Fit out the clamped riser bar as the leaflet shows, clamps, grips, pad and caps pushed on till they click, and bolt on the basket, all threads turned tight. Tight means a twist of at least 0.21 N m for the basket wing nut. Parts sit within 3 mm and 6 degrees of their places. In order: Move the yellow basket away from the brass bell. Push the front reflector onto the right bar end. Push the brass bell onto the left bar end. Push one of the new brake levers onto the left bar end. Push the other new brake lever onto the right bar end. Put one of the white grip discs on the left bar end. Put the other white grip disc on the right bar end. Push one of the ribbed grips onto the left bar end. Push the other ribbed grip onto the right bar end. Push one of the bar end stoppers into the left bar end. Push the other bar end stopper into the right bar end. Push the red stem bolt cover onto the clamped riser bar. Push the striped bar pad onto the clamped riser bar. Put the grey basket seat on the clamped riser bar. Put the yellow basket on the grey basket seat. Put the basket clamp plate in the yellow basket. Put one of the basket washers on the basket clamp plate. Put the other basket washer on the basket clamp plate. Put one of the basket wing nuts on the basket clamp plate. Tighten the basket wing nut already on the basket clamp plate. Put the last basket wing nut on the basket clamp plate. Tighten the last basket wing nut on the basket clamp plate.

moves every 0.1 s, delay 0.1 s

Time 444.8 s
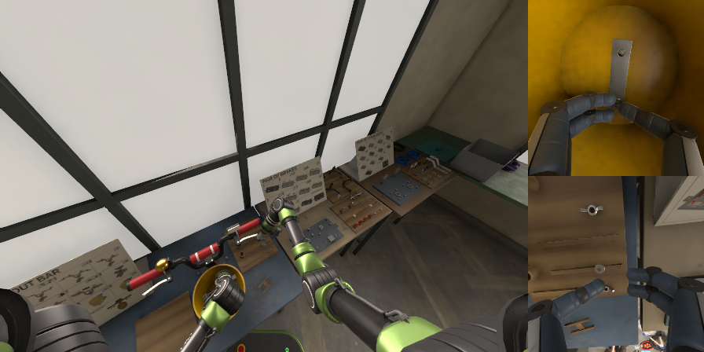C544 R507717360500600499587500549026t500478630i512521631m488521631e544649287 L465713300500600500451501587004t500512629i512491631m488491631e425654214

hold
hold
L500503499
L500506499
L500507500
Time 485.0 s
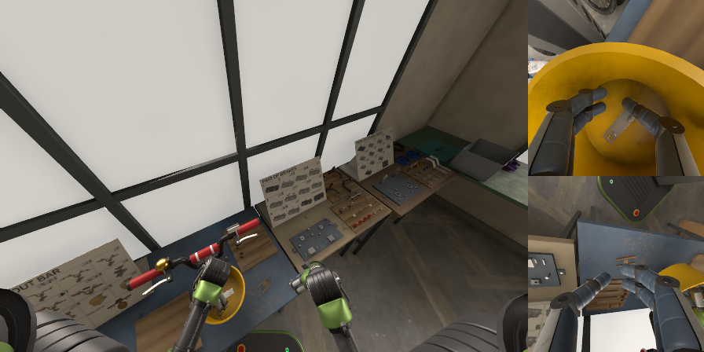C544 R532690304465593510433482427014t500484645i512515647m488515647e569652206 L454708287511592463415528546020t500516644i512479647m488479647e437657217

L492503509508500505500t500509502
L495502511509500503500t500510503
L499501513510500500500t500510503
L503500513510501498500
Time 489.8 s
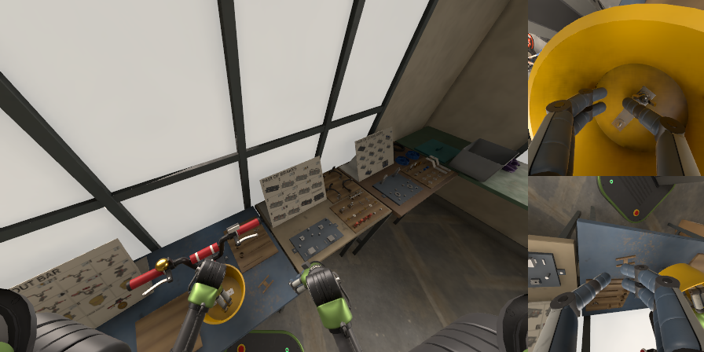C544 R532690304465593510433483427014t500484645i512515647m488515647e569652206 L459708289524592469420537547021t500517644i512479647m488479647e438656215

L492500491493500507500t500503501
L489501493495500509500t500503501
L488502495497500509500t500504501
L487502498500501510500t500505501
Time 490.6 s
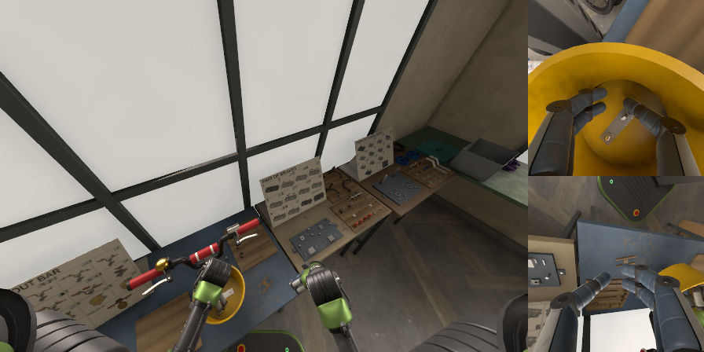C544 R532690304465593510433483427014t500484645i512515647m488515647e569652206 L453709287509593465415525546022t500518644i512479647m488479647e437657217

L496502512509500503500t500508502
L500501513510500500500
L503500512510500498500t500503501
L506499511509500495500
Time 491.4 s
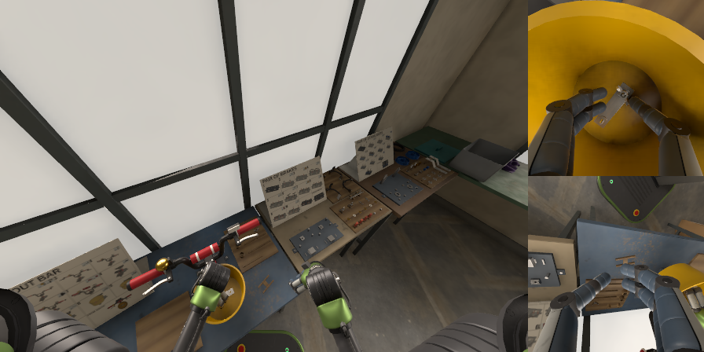C544 R532690304465593510433483427014t500484645i512515647m488515647e569652206 L454709294512597480416521550031t500527647i512479647m488479647e436656214

L512498497498500491500t500495499
L511498494496500491500t500495499
L509498491494500493500t500494499
L507499489492501495500t500493499
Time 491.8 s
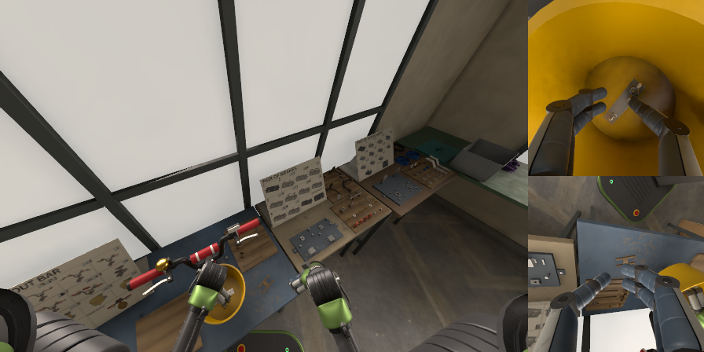C544 R532690304465593510433483427014t500484645i512515647m488515647e569652206 L458709293522595478418530550029t500526646i512479647m488479647e437655213

L504499487490501497500t500493498
L500500487490501500500t500494498
L497500487490500502500
L494500489491500505500
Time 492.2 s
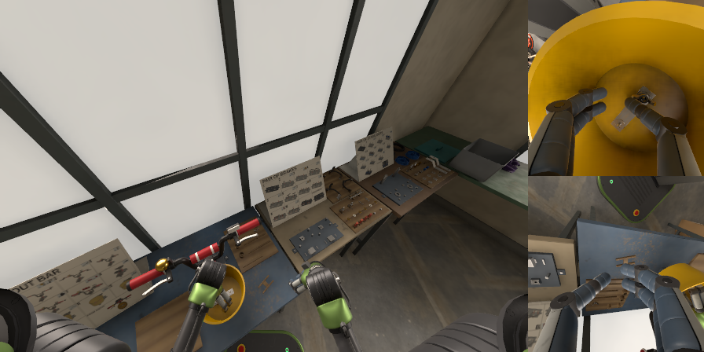C544 R532690304465593510433483427014t500484645i512515647m488515647e569652206 L459708289524592470420537547024t500520645i512479647m488479647e438656215

L492500490493500507500
L489501493495500508500
L488501495497500509500t500502501
L487502499499500510500t500504501
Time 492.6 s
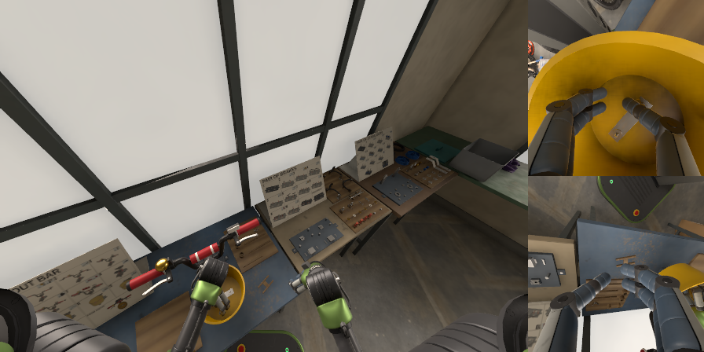C544 R532690304465593510433482427014t500484645i512515647m488515647e569652206 L457708287518591463418534545020t500517644i512479647m488479647e438657217

L488502501502501510500t500505502
L489503504504501509500t500507502
L490503507507501507500t500508503
L492503509508500505500t500509503
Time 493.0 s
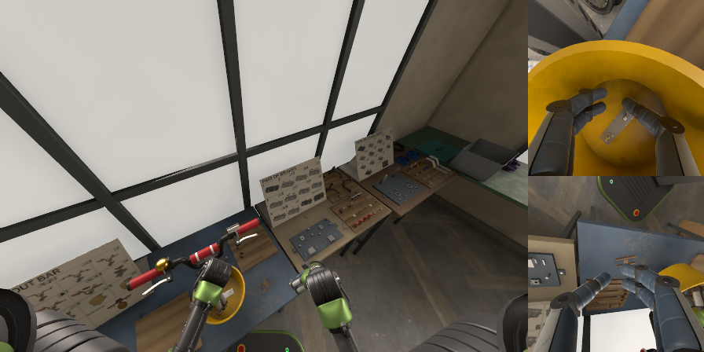C544 R532690304465593510433482427014t500484645i512515647m488515647e569652206 L453709288509593465415525546020t500516644i512479647m488479647e437657218

L495502511509500503500t500510503
L498502512510500500500t500510502
L502500513510500497500t500507501
L506500512509500495500t500504500
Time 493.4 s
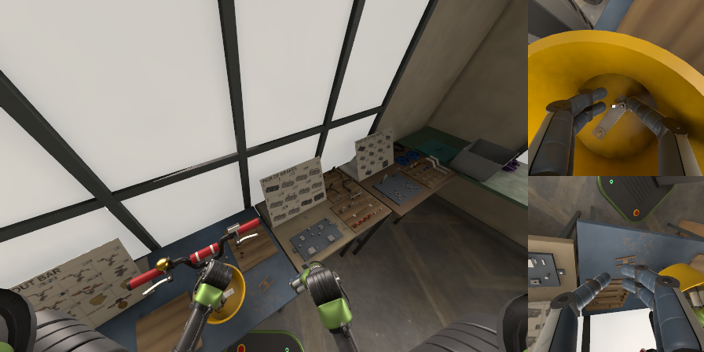C544 R532690304465593510433483427014t500484645i512515647m488515647e569652206 L452710291506596473414519548029t500525647i512479647m488479647e436656216

L508499510508500493500t500501500
L508499506t500498500
Lt500496499
Lt500494499
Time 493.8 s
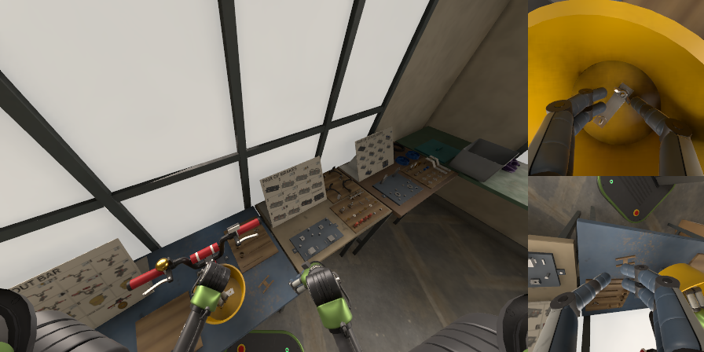C544 R532690304465593510433483427014t500484645i512515647m488515647e569652206 L454709294512597480415520549033t500529647i512479647m488479647e436656214

Lt500493499
Lt500492498
Lt500492498
Lt500492498
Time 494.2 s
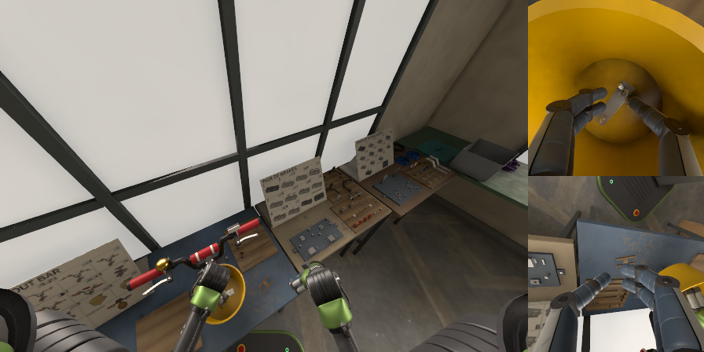C544 R532690304465593510433483427014t500484645i512515647m488515647e569652206 L454709294512597481416520550029t500526646i512479647m488479647e436656214

L501499499500501499500t500493498
L504499499500501497500
L506499499500501495500t500495499
L509499498499500493500t500495499
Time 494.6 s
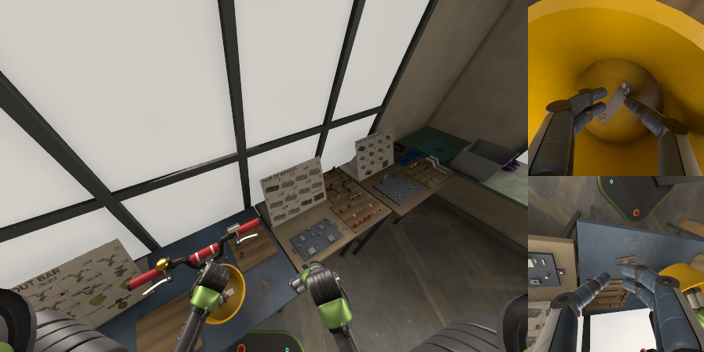C544 R532690304465593510433483427014t500484645i512515647m488515647e569652206 L455709294513597481416521550026t500522645i512479647m488479647e436655214

L508499498499500494500
L506499498499500495500
hold
Lt500496499
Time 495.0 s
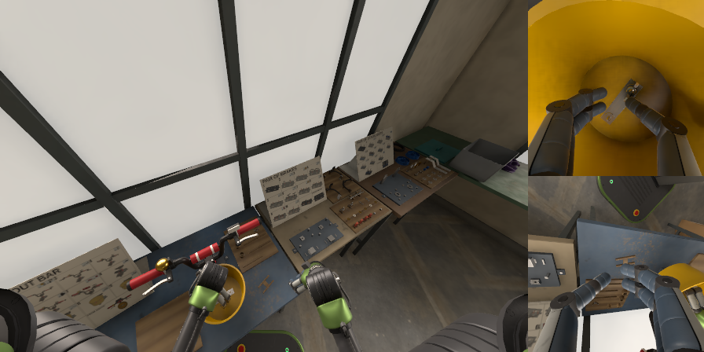C544 R532690304465593510433483427014t500484645i512515647m488515647e569652206 L457709294519596480418527550025t500522645i512479647m488479647e436655213

hold
hold
L503499497498500498500
L505499495497500497500
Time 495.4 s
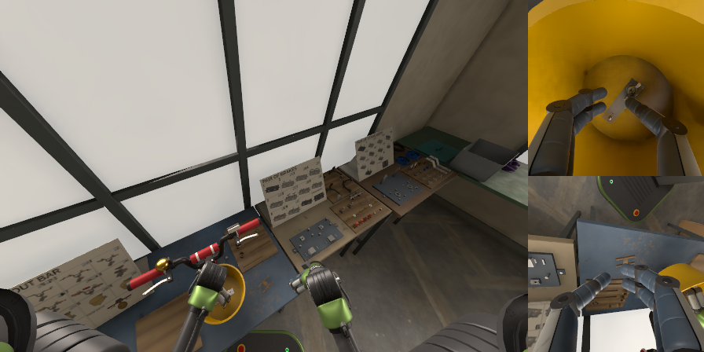C544 R532690304465593510433483427014t500484645i512515647m488515647e569652206 L457709294520596480418528550025t500522645i512479647m488479647e437655213

L505499495497500497500t500497499
hold
hold
hold
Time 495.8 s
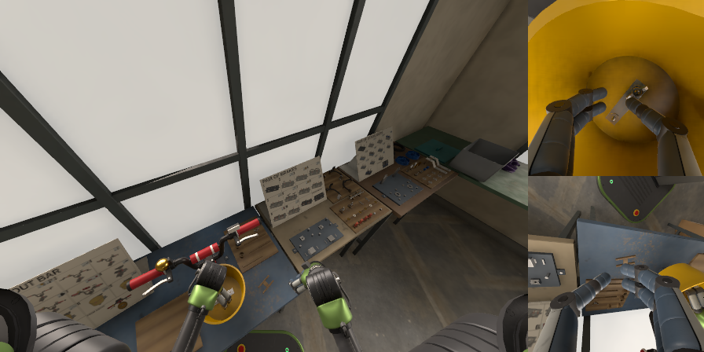C544 R532690304465593510433483427014t500484645i512515647m488515647e569652206 L458709293522595478419531550026t500522645i512479647m488479647e437655213

L501500498
hold
hold
L502500495497500499500
L503499493496500498500
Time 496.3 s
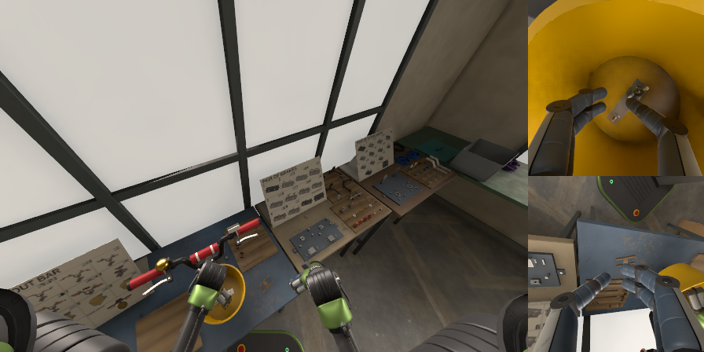C544 R532690304465593510433483427014t500484645i512515647m488515647e569652206 L459709293523595477419531550026t500522645i512479647m488479647e437656214

L503499493495500498500
hold
L501500496498500499500
Lt500495500
